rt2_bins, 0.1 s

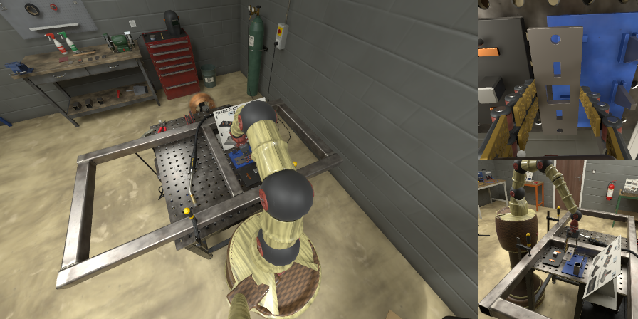R 553 -284 90, -5 -25 -97, 99 -17 -1, 57. Base. Camera 42 145 977, 47 -34 -81, -58 -81 0

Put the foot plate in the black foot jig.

0 110 129 128 128 128 128 167 128 128 128
